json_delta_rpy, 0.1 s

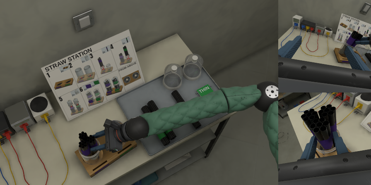R 852 134 179, 44 73 -53, 86 -51 0, 41. L 656 419 244, 97 -19 -12, -18 -98 8, 110. Base. Camera 379 234 1407, 39 -27 -88, -59 -81 -2

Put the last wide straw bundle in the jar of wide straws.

{"right": {"grip": 0.41}}
